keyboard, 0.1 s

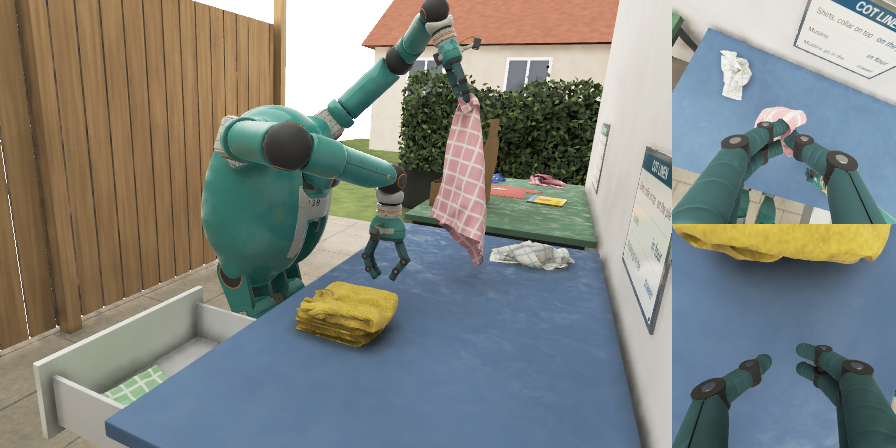R 137 404 1058, 0 100 0, -89 0 46, 26, tips 0 -22 145, 12 21 147, -12 21 147. L 337 -26 1235, 39 90 -19, -17 -13 -98, 0, tips 0 7 145, 12 -2 147, -12 -5 144. Base. Camera 1290, 1 26 97, 100 -4 0

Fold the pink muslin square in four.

-
